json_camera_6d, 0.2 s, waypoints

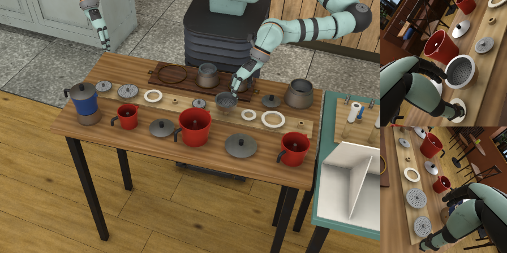R -296 -291 1406, 2 69 72, 40 66 -64, 74, tips 13 -4 105, 18 83 105, 3 82 105. L 169 -119 1334, 1 71 71, 73 -49 48, 55, tips 13 -5 105, 18 -72 105, 3 -74 105. Base. Camera 1788, -1 -69 -73
{"right": {"position": [-0.296, -0.291, 1.406], "rotation": [0.916, -0.299, 0.267, 0.400, 0.656, -0.640], "gripper": 0.074, "thumb": [0.013, -0.004, 0.105], "index": [0.018, 0.083, 0.105], "middle": [0.003, 0.082, 0.105]}, "left": {"position": [0.169, -0.119, 1.334], "rotation": [-0.687, -0.510, 0.517, 0.726, -0.490, 0.482], "gripper": 0.055, "thumb": [0.013, -0.005, 0.105], "index": [0.018, -0.072, 0.105], "middle": [0.003, -0.074, 0.105]}, "base": [0.000, 0.000, 0.000]}

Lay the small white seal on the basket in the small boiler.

{"right": {"position": [-0.296, -0.291, 1.406], "rotation": [0.916, -0.298, 0.267, 0.400, 0.657, -0.639], "gripper": 0.073, "thumb": [0.013, -0.004, 0.105], "index": [0.017, 0.082, 0.105], "middle": [0.003, 0.082, 0.105]}, "left": {"position": [0.188, -0.088, 1.328], "rotation": [-0.687, -0.517, 0.510, 0.726, -0.494, 0.478], "gripper": 0.061, "thumb": [0.013, -0.002, 0.104], "index": [0.018, -0.075, 0.105], "middle": [0.003, -0.075, 0.105]}, "base": [0.000, 0.000, 0.000]}
